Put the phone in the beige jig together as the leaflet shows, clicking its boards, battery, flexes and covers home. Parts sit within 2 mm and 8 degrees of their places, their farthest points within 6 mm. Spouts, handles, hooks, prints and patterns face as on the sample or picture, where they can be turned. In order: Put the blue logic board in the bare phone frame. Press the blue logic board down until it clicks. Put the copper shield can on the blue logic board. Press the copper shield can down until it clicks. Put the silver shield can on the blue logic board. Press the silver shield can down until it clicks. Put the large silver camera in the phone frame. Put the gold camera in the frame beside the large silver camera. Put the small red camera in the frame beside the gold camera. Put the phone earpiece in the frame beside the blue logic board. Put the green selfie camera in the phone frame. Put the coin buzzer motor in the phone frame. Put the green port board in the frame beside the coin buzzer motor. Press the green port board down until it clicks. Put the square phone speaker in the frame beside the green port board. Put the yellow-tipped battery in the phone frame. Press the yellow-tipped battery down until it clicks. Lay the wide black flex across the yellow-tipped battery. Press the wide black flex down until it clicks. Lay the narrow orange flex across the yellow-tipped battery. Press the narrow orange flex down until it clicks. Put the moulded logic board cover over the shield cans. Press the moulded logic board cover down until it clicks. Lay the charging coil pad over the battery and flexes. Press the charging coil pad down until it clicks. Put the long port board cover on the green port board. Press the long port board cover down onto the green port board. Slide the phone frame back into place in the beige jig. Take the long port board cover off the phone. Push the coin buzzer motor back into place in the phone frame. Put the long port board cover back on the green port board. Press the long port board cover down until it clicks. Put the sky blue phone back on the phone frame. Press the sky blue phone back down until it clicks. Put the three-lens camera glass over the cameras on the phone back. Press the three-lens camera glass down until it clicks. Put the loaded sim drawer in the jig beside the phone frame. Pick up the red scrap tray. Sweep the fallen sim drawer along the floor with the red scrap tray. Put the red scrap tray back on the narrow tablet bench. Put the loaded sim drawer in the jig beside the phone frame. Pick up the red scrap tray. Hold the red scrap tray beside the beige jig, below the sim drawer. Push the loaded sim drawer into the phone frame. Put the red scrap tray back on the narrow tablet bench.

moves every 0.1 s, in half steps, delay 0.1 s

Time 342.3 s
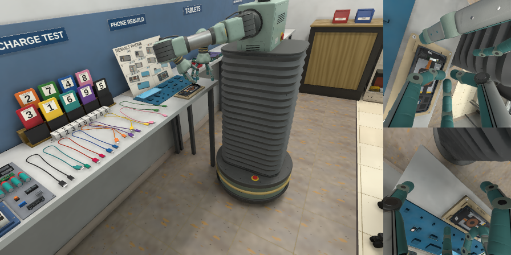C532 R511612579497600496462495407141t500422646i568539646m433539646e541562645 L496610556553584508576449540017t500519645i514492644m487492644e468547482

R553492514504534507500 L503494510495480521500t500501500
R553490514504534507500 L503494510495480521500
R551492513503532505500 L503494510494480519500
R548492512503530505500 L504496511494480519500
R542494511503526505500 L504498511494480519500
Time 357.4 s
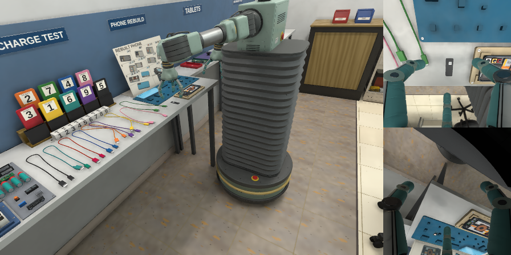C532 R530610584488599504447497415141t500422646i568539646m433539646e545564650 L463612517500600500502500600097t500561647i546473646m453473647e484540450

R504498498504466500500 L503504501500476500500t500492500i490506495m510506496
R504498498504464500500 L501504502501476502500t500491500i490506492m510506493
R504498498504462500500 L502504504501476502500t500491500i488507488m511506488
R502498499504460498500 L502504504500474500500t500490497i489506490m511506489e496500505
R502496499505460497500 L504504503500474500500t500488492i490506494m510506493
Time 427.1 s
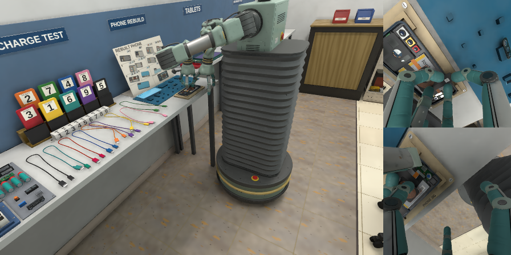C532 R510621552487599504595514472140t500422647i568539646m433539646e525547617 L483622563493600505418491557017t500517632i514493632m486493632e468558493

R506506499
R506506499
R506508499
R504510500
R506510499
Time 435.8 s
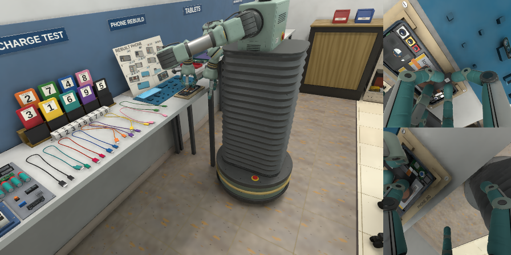C532 R511626551474596506592527471142t500414643i568539646m433539646e525550614 L484622563493600505418492557017t500518632i514493632m485494631e468558494

R513538502
hold
R513540502
hold
R513540502
Rt500541508
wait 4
R513540502
hold
R514542504
hold
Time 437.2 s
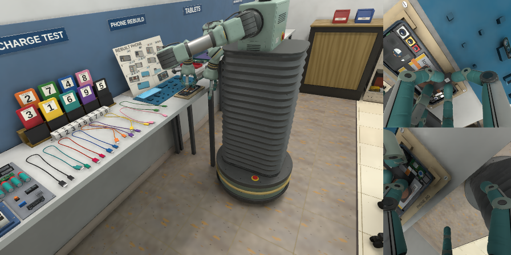C532 R511626550473596506591528470142t500413643i568539646m433539646e525551614 L484622563493600505418492557017t500518632i514493632m485494631e468558494

Rt500542508
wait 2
R511532503
R509526504
R507520505
R506516503t500542507
R506512503
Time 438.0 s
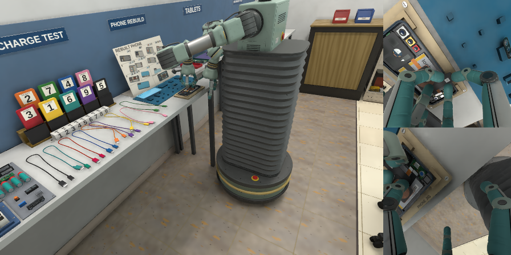C532 R511626551475597506592526471142t500415644i568539646m433539646e525550614 L484622563493600505418492557017t500518632i514493632m485494631e468558494

R508510502
R508506502
R508502502t500534505
R510500501t500532505
R509498500t500529504
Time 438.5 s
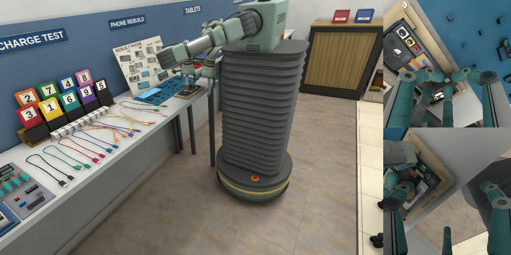C532 R510623551479598506593522471139t500423647i568539646m433539646e525548615 L483622563493600505418492557017t500517632i514493632m485494631e468558494

R509494500
R507492501t500523503
R507490501t500518502
R507490501t500511501
R506492503t500504500 L500496500502502499500
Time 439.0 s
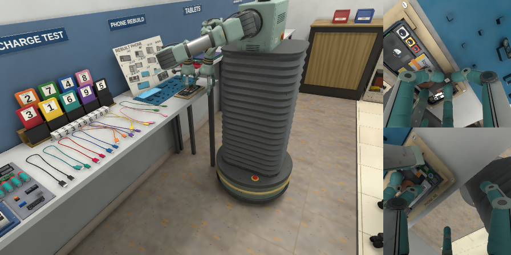C532 R509620551483598505594518472130t500438650i568539646m433539646e525546616 L483622563493600505418492557017t500517632i514493632m485494632e468558494

Rt500496500 L498494501504502498500
R504498503t500486498 L496496502504502500500
Rt500480497 L496496502
Rt500477495 L495498503
Rt500476494 L495498503
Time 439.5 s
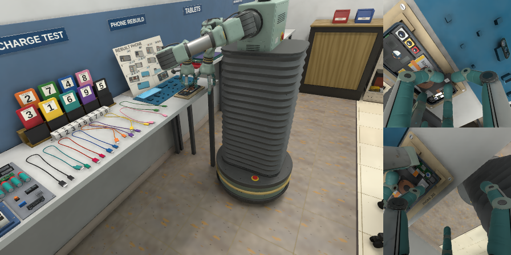C532 R511620552487599504595514472127t500442650i568539646m433539646e525546617 L483622563494600507419491557017t500517632i514493632m485493632e469558492

Rt500474493
Rt500472492
Rt500471491
Rt500471491
Rt500471490
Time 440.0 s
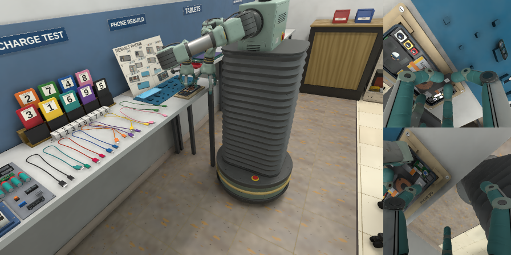C532 R512619551488599504595513472131t500436649i568539646m433539646e525547617 L482622564494600507419491557017t500517632i514493632m485493632e469558492

hold
Rt500472490
Rt500473491 L500498500
Rt500497499
Rt500511506
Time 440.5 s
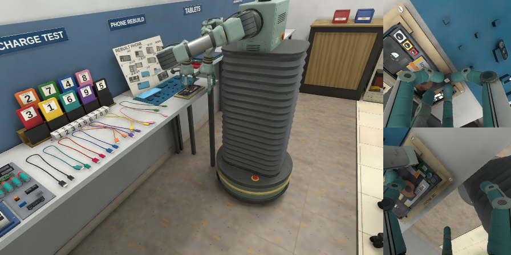C532 R510619552486599504595515472142t500410641i568539646m432539646e525546617 L482622564494600507419491557017t500517632i514493632m485493632e469558492

Rt500514507 L504496500501500502500
hold
Rt500505502
hold
L504498498
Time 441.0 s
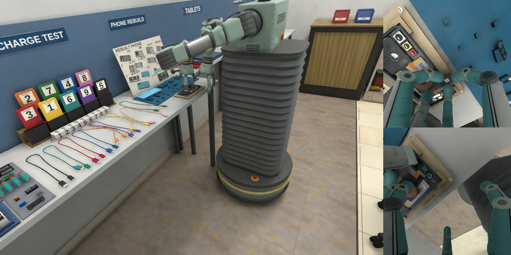C532 R510620552487599504595514472141t500421646i568539646m432539646e525546617 L482622564493600507419490557017t500517632i514493632m485493632e468558492

hold
hold
R503500501 L504498500500502500500
R503502501 L504498498500504500500
R503504501
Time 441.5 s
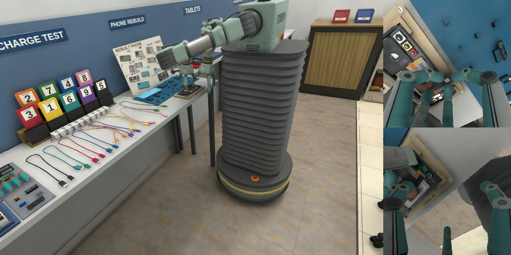C532 R510620552487599504595514472141t500422647i568539646m432539646e525546617 L482622564493600507419490558017t500517632i514493632m485494632e469558492

R503504501
R504504500
R504506500
R504506500
R504506500
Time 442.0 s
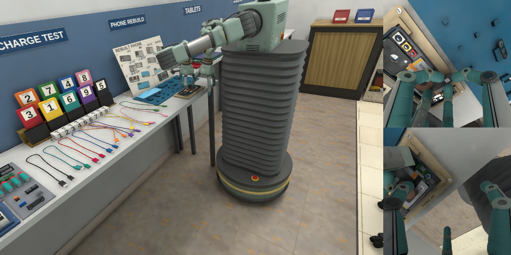C532 R510621552487599504595514472141t500421646i568539646m432539646e525548617 L482622564494600508420490559017t500518632i514493632m485494632e469558492

R504508500
R504510500
R507510501t500502501
R505510502t500503501
R505510502t500504501
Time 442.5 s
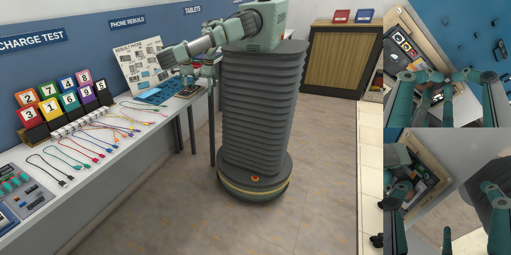C532 R511622552485599505595516472142t500419646i568539646m432539646e525548617 L482622564494599508420490559017t500518632i514493632m485494632e469558492

Rt500506502
hold
Rt500507503
Rt500508503
hold
Rt500509503
hold
R504510500t500510503
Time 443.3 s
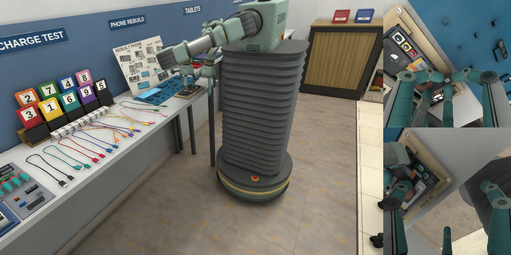C532 R511623552483599505594517472142t500419646i568539646m432539646e525548617 L482622564494600508420490559017t500518632i514493632m485494632e469558492

R505512502t500510503
R507516501t500511503
R507518501
Rt500512504
Rt500513504
Rt500514504
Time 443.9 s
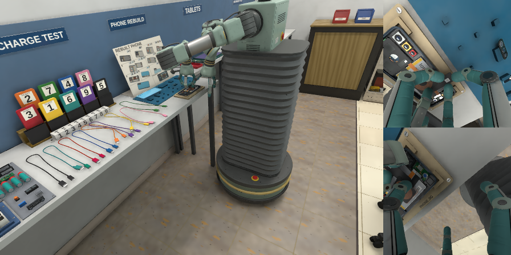C532 R511623552482598505594519472142t500418645i568539646m432539646e525549616 L482622564494599508420490559017t500518632i514493632m485494632e469558492

Rt500515505
Rt500516505
R507514501t500516505
R508516502t500517505
R510520501
R510522501t500518505
R510524501
Rt500520505
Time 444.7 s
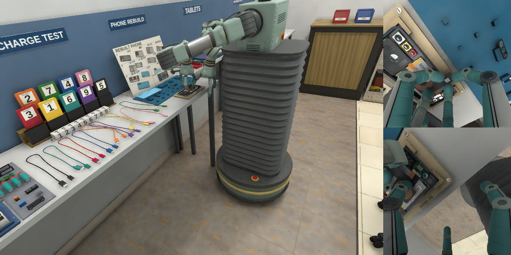C532 R511624551480598505594520472142t500418646i568539646m432539646e525549616 L482622564494599508420490559017t500518632i514493632m485494632e469558492

Rt500521505
Rt500522505
Rt500523505
hold
Rt500524505
R510524501t500525505
R512526500t500525506
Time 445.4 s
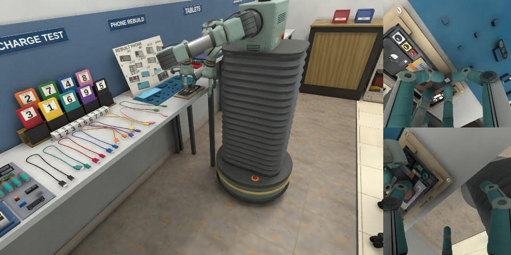C532 R511624552479598506593522472142t500419645i568539646m432539646e525549616 L482622564494600508420490559017t500518632i514493632m485494632e469558492

R513528502t500526506
R513530502t500527506
Rt500528506
Rt500529506
Rt500530506
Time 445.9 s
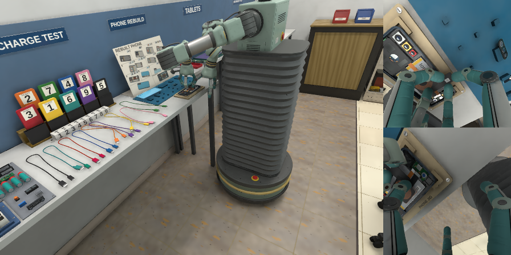C532 R511624551477597506593523471142t500418645i568539646m432539646e525549615 L482622564494599508420490559017t500518632i514493632m485494632e469558492

Rt500531506
Rt500532506
Rt500533506
R510522501t500534506
R508516502t500534506
R508510502t500535506
R507506501
R507504501t500533505
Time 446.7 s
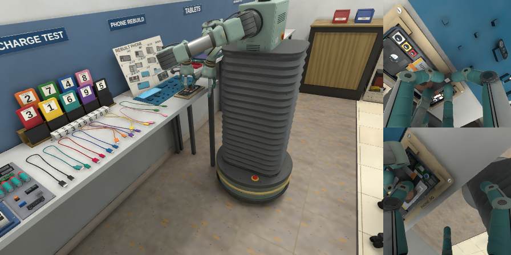C532 R510624552478597506593523472141t500421646i568539646m432539646e525548616 L482622564494600508420490559017t500518632i514493632m485494632e469558492

R507502501
R509500500
R509496500t500527503
R509494500t500524502
R507494501t500519501
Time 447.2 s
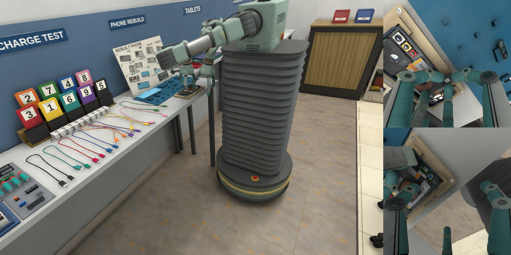C532 R509621552482598505594519472134t500432650i568539646m432539646e525547616 L482622564494600508420490559017t500518632i513493632m485494632e469558492

R506492499t500512501
R507490501t500505500
R515490503t500498500
R522490506t500492499
R530488509t500482497
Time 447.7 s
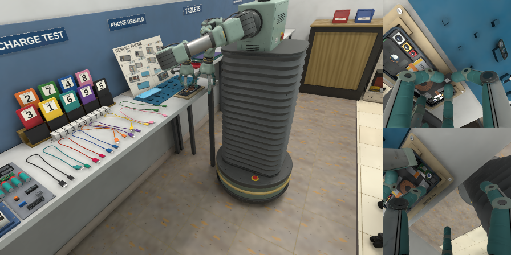C532 R511619552486599504595515472127t500443651i568539646m432539646e525546617 L482622564494600508420490559017t500518632i513493632m485494632e469558492

R535486510t500482496
R534486509t500486497
R529488507
R519494506
hold
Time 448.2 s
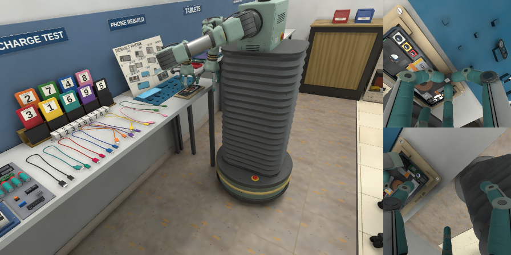C532 R518617554487599504595514472140t500422647i568539646m432539646e526545620 L482622564494600508420490559017t500518632i513493632m485494632e469558492

hold
hold
L502496504500498500500
L500496509
L499494514500498500500t500497499i496501498m506501498
L497494515
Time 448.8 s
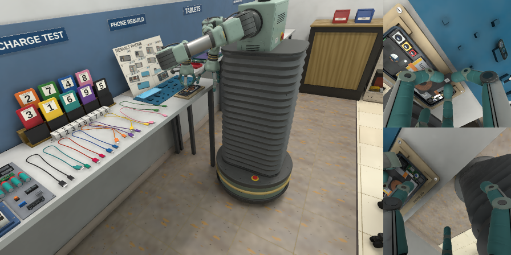C532 R518617554487599504595514472141t500422647i568539646m432539646e526545620 L482622564494600507419491558017t500517632i514493632m485493632e469558492

L496496518
L495496516499498503500t500497499
L497496515i495502497
L499494514
L499494514498500501500
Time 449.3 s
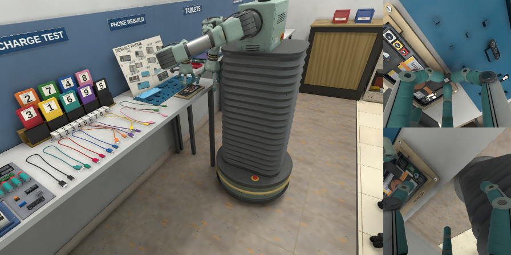C532 R518617554487599504595514472141t500422647i568539646m432539646e526545620 L480622567493600507419490557016t500516632i514493632m486493632e468558496

L500492512496500502500
L500494509
hold
L503498501
R502496499
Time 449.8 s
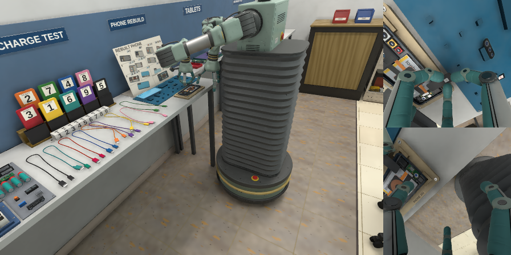C532 R518617554487599504595514472141t500422647i568539646m432539646e526545620 L480621570492600506419490557016t500516632i514493632m486493632e467557499

hold
hold
R503498501
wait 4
L501496502
hold
hold
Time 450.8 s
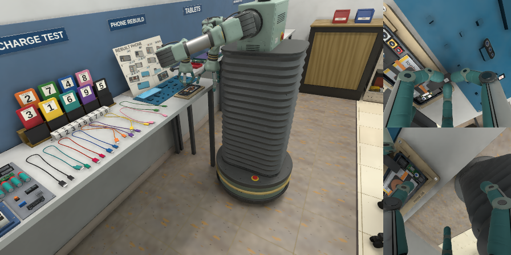C532 R518617554487599504595514472141t500422647i568539646m432539646e526545620 L480621570492600506419490557016t500516632i514493632m486493632e467557499

hold
Rt500506500i496497500m504497500 L497490495
R502496504t500513500i489494500m511494500 L489482488
R501496506t500512500i490494500m511494500 L479482478500502500500
R501494506t500508500i490494500m510494500 L471488472
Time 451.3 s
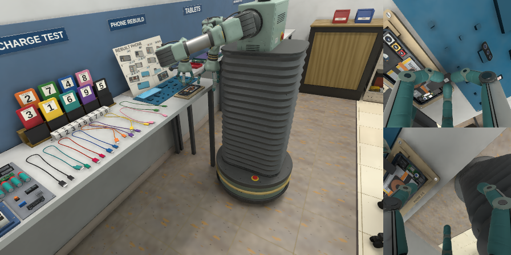C532 R518617554487599504595514472123t500431647i560535647m440535647e526545620 L478619569492600506419490557016t500516632i514493632m486493632e467556498

R501496506t500504500i490494500m510494500 L467494468502502499500
R501496506t500504500i490494500m510494500 L466494466502502499500
R496496505498506496500t500505500i490494500m510494500 L466494466
R491494505495512491500t500507500i490494500m510494500 L466494466500502500500
R484492504491518487500t500508500i496497500m504497500 L467494468
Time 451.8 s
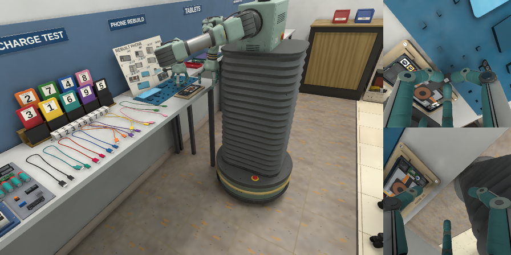C532 R517616555488599504594512470095t500440647i546527647m454526647e526544622 L470618561493600507420490559016t500516632i514493632m486493632e468554489

R480490504489522483500t500509500i496498500m504497500 L467494468501502502500
R475490505488528482500t500509500i496498500m503498500 L470494471500502500500
R473488505487530477500t500509500 L478494476
R473488505487532477500t500510499i483490497m518490497 L487496484500502500500
R472488506486532478500t500502500i499499500m501500500
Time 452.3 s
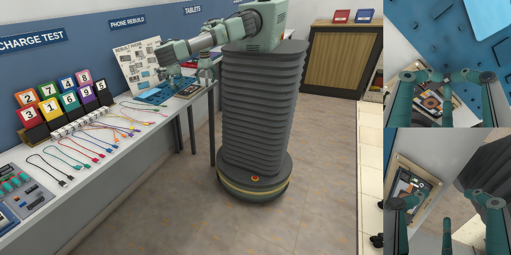C532 R512614556501600497588497453078t500452647i540523647m460523647e528548626 L463617555493600507420490560016t500516632i514493632m486493632e470551481

R473490505487530480500t500499500
R475490505488528482500t500498500i507504501 L503496501
R480492504490522482500
R486494503493518488500
R494498501496510493500
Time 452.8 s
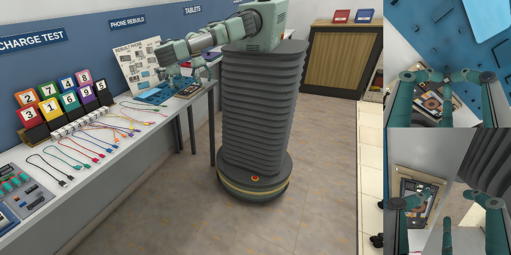C532 R506612557517597484572476434073t500455646i538522646m461522647e529552628 L462617554493600507421490560016t500516632i514493632m486493632e470551480

R501504502
R503508501
R503510501
hold
hold
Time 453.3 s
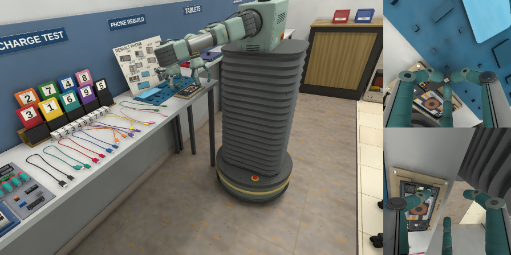C532 R505614557519597482569474432074t500455646i539522646m461522647e530554628 L462617554493600507421490560016t500516632i514493632m486493632e470551480

R503498501
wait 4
R501498502
R500502504
R500504504
R502506504
R503504501
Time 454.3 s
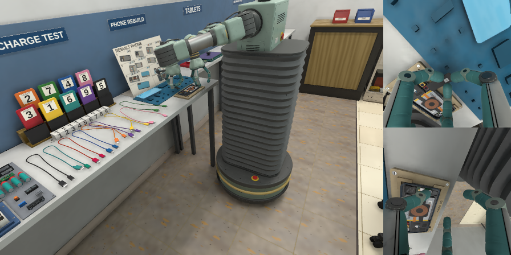C532 R505615557519597482569474432074t500455646i539522646m461522647e530554628 L462617554493600507421490560016t500516632i514493632m486493632e470551480

R503502501
R503500501
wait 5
R504498500
hold
R505498497
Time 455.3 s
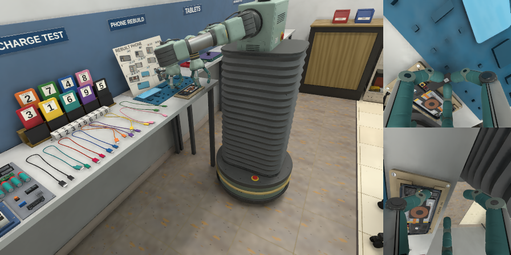C532 R505616558519597482569474432074t500455646i539522646m461522647e530555628 L462617554493600507421490560016t500516632i514493632m486493632e470551480

R505498497
R505498497
R505498497
hold
R506498499
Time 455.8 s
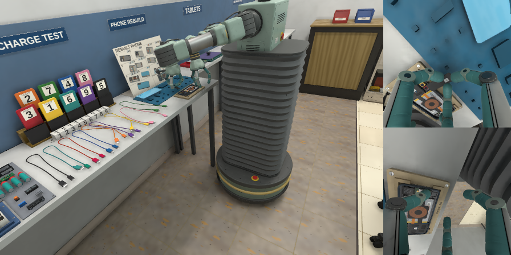C532 R505616557518597482569474432074t500455646i539522646m461522647e530555628 L462617554493600507421490560016t500516632i514493632m486493632e470551480

hold
R504498500
hold
R504496498
hold
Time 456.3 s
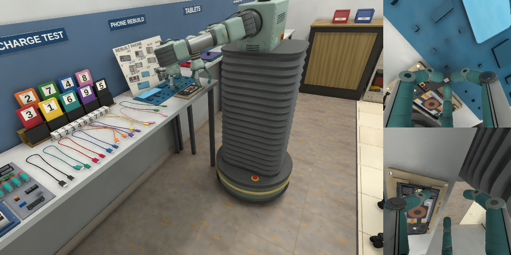C532 R506616557518597482569475432074t500455646i539522646m461522647e530555628 L462617554493600507421490560016t500516632i514493632m486493632e470551480

hold
Rt500501500
R503498501
hold
Rt500502500
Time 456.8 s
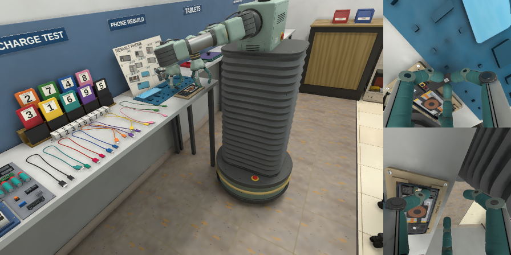C532 R506616557518597483569475432074t500454646i539522646m461522647e530555628 L462617554493600507421490560016t500516632i514493632m486493632e470551480

hold
hold
hold
R502496504
R500494504
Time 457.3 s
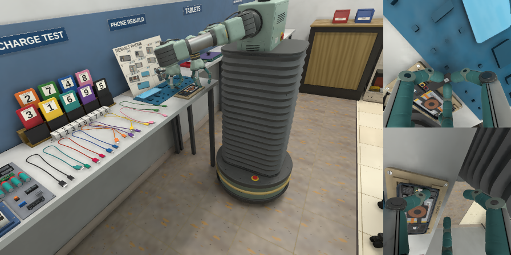C532 R506616557518597483569475432074t500455647i539522646m461522647e530555628 L462617554493600507421490560016t500516632i514493632m486493632e470551480

R498492505
R497488504
R495486503t500499500
R492484502
R492484502
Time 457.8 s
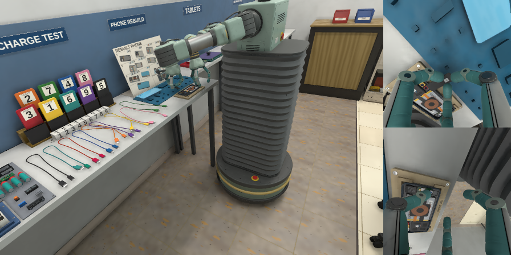C532 R504614558519597482569474432073t500456647i539522646m461522647e530554628 L462617554493600507421490560016t500516632i514493632m486493632e470551480

hold
R499494503
hold
hold
hold
hold
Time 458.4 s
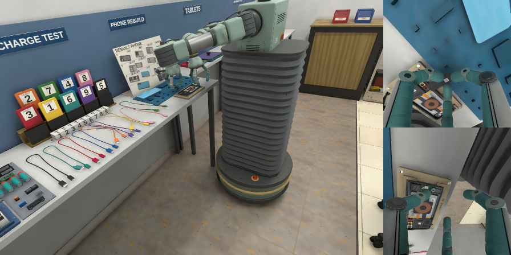C532 R503613558519597482569474432074t500455646i539522646m461522647e529553628 L462617554493600507421490560016t500516632i514493632m486493632e470551480

hold
R505498504503504501500
R504500511506508503500
R505502518512512505500
R505502522515514506500
R505502525517518507500
R504504528520520507500
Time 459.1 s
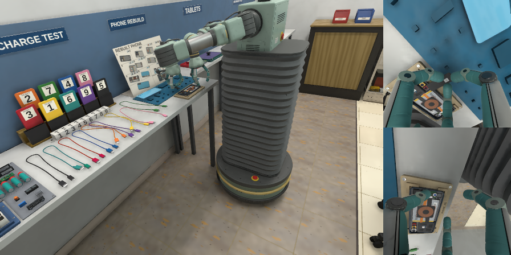C532 R503614561515598487565481427074t500455646i539522646m461522647e530552629 L462617554493600507421490560016t500516632i514493632m486493632e470551480

R504504528521520509500
R504504528521520509500
R505504527520518507500
R505504525517516507500
R504502520515514506500
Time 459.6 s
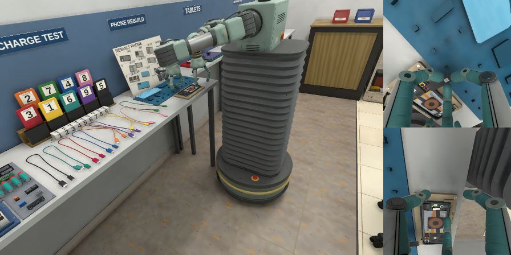C532 R503615568508600502553497415074t500455646i539522646m461522647e529549630 L462617554493600507421490560016t500516632i514493632m486493632e470551480

R504502516511510503500
R503500510506506503500
hold
hold
hold
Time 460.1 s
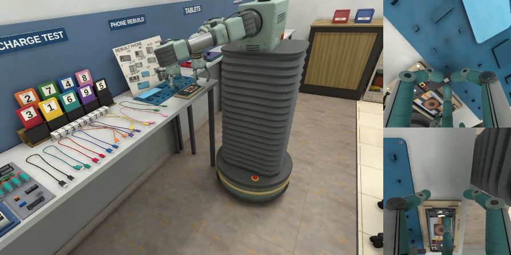C532 R503616571505599509546505412074t500455646i539522646m461522647e529547629 L462617554493600507421490560016t500516632i514493632m486493632e470551480

R503500501
R504504500
R504506500
R503506501
hold
R503502501
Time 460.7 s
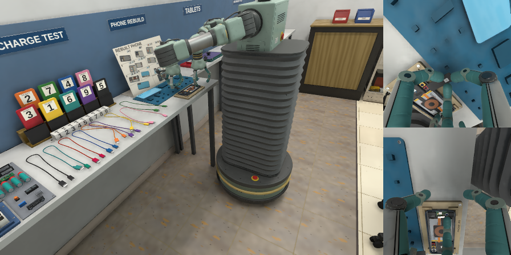C532 R504617571505599509546506412074t500455646i539522646m461522647e529548629 L462617554493600507421490560016t500516632i514493632m486493632e470551480

hold
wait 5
R504498500
hold
R505498502
R505498504
